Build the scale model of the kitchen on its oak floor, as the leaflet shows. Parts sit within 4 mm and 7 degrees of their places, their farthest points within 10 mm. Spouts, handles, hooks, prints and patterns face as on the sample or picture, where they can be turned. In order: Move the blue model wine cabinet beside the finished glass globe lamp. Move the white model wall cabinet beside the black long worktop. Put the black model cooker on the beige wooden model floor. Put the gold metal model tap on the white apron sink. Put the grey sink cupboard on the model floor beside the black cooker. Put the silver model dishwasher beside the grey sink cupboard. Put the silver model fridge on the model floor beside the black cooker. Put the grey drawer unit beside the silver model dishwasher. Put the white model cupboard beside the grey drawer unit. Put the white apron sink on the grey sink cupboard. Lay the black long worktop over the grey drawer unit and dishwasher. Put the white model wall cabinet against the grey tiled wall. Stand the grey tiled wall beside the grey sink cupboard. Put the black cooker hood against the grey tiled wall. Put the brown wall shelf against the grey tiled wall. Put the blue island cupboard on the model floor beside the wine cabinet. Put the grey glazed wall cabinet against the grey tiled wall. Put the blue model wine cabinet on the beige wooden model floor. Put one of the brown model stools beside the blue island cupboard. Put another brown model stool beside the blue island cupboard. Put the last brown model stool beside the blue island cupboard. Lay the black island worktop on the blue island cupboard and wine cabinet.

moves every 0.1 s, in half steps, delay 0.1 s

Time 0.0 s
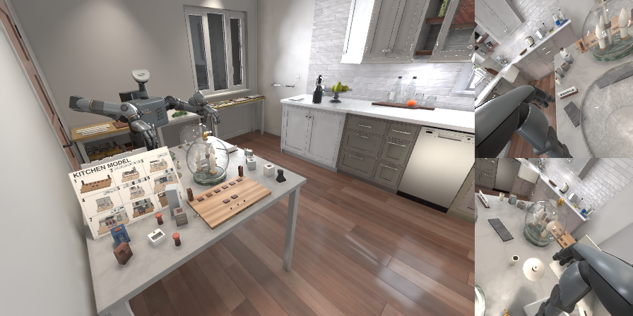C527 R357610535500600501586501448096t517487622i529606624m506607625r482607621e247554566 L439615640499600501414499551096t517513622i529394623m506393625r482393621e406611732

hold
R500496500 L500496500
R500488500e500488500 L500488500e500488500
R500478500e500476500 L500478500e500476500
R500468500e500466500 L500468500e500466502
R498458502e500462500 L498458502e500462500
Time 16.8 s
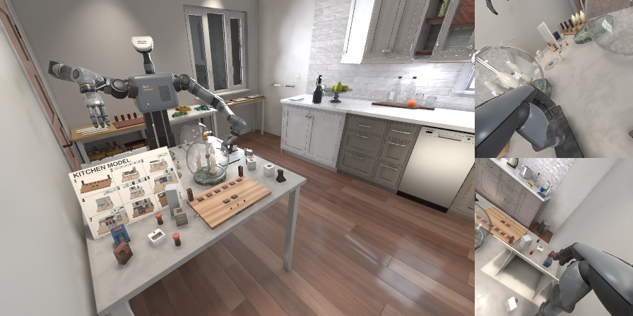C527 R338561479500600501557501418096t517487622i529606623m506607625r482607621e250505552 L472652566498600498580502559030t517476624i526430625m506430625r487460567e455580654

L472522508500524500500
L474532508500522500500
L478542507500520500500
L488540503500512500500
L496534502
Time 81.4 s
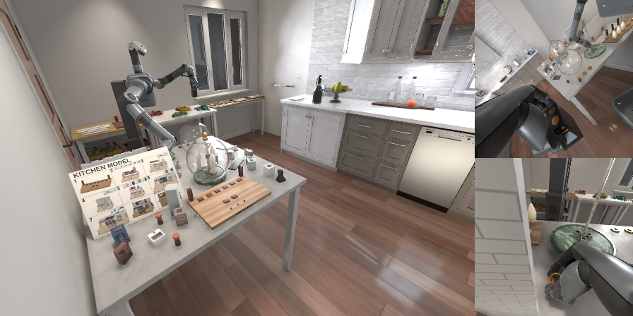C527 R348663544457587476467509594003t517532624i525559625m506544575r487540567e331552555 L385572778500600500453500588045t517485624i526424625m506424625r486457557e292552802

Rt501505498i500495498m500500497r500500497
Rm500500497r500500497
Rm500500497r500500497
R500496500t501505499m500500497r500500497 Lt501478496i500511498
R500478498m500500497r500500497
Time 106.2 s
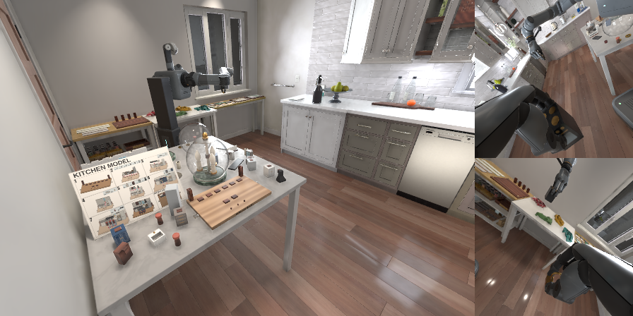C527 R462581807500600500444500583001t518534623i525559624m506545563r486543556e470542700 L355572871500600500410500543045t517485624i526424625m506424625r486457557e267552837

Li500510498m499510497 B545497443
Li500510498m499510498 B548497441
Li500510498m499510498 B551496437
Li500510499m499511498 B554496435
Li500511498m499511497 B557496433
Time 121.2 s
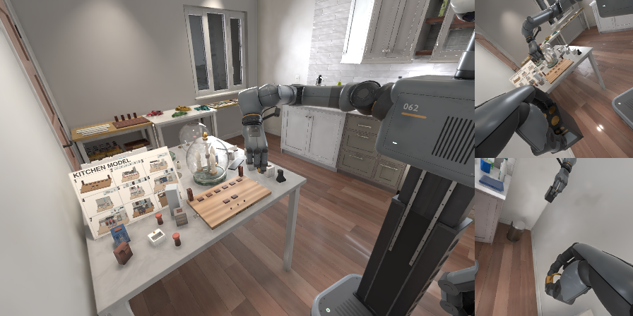C527 R513581387500600500502500400002t517534623i525559624m506545564r486543556e563542482 L568572276500600500553500415045t516485624i526424625m506424625r486457557e661552257

Li501510498m499511497 B503500487
Li501510499m499511497 B504500480
Li501510499m499511497 B505500474
R500500504 Li501510499m499511497 B507500469
R500500504 L498498502i501510498m499511497 B509500464
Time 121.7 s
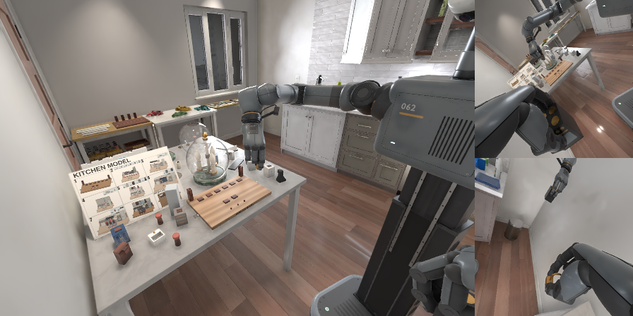C527 R511581394500600500497500400002t517534623i525559624m506545564r486543556e567542486 L560572280500600500548500412045t516485624i526424625m506424625r486457557e652552256

Li501510498m499511497 B510500459
L498500502i501510498m499511497 B510500454
Li501510499m499511497 B511499449
Li501510499m499511497 B513499444
Li501510499m499511497 B514499441
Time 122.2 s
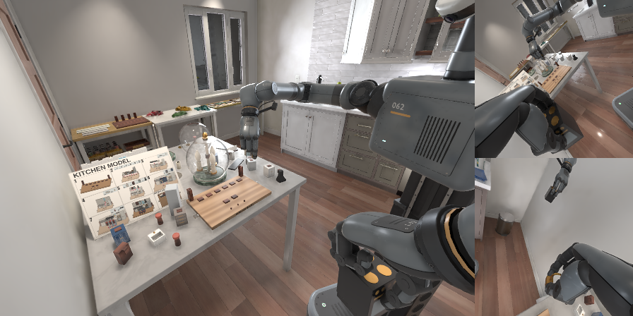C527 R509581414500600500482500402002t517534623i525559624m506545564r486543556e580542497 L541572293500600500535500406045t516485624i526424625m506424625r486457557e625552257

Li501510498m499511497 B514499437
R500500502 Li501510498m499511497 B515499433
Li501510498m499511497 B516499429
L500498502i501510499m499511497 B517499426
Li501510499m499511497 B517499423
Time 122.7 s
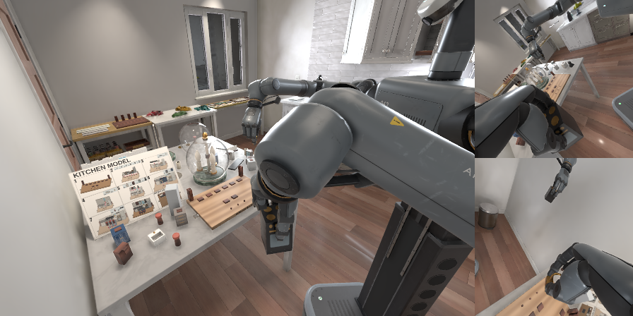C527 R514581449500600500456500410002t517534623i525559624m506545564r486543556e602542510 L511572325500600500508500400045t516485624i526424625m506424625r486457557e586552265

Li501510499m499511497 B518498420
Li501510498m499511497 B518498418
R502500502 Li501510498m499511497 B519498419
Li501510498m499511497 B519498419
Li501510499m499511497 B519498418
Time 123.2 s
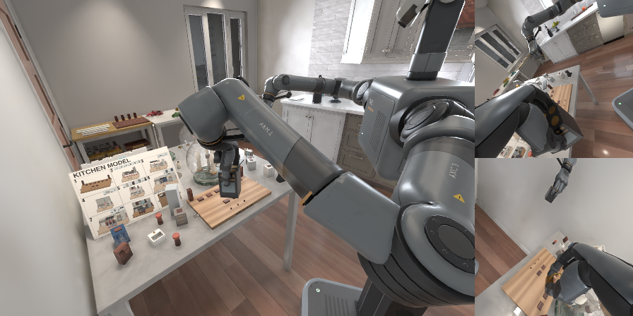C527 R527581483500600500433500426002t517534623i525559624m506545564r486543556e632542517 L491572364500600500480500402045t516485624i526424625m506424625r486457557e542552290

Li501510499m499511497 B519498416
Li501510499m499511497 B519498417
Li501510498m499511497 B518498418
Li501510498m499511497 B518498419
Li501510498m499511497 B518498420
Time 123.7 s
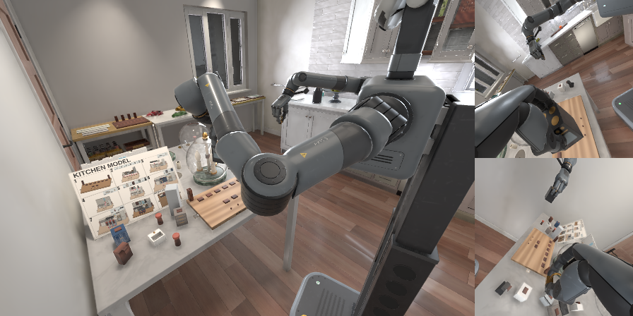C527 R557581518500600500412500453002t517534623i525559624m506545564r486543556e664542515 L481572419500600500448500415045t516485624i526424625m506424625r486457557e507552327

Li501510499m499511497 B517498422
Li501510499m499511497 B517498425
Li501510498m499511496 B516498427
Li501510498m499511497 B515498431
Li501510498m499511497 B515498435
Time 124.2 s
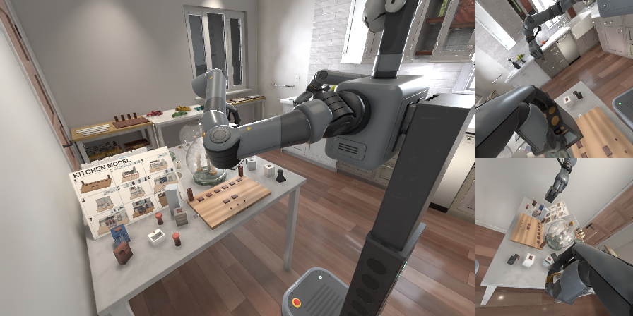C527 R591581538500600500402500482002t517534623i525559624m506545564r486543556e692542503 L489572466500600500425500434045t516485624i526424625m506424625r486457557e486552371

Li501510498m499511497 B514498438
Li501510499m499511497 B513498442
Li501510499m499511497 B512498447
Li501510499m499511497 B511498451
R498498498 Li501510498m499511497 B509498457
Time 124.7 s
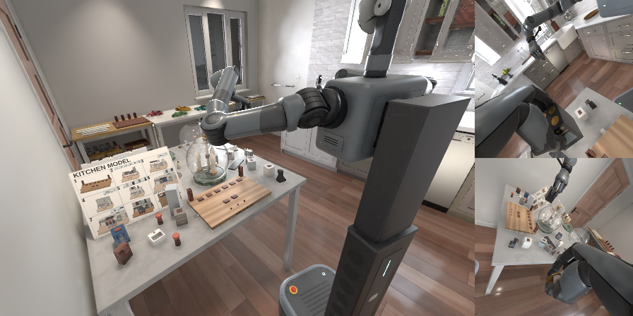C527 R621581546500600500400500505002t517534623i525559624m506545564r486543556e711542489 L505572500500600500411500454045t516485624i526424625m506424625r486457557e479552408

L500498496i501510498m499511497 B508498462
Li501510498m499511497 B507498466
Li501510499m499511497 B506498471
R500500500 Li501510499m499511497 B504498478
Li501510499m499511497 B503498483
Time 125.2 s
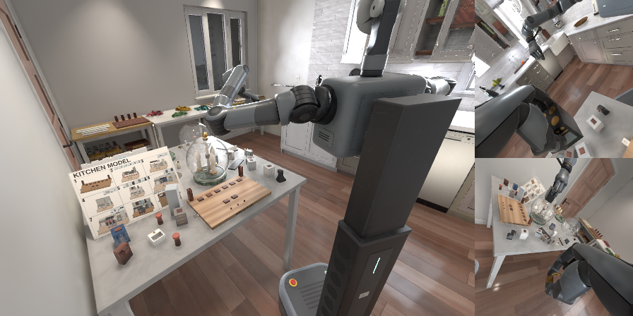C527 R639581548500600500402500519002t517534623i525559624m506545564r486543556e720542478 L518572518500600500406500467045t516485624i526424625m506424625r486457557e480552431

R498500498 L498500496i501510498m499511497 B502498488
R498498498 Li501510498m499511497
L498498498i501510498m499511497
Li501510498m499511497
Li501510499m499511497
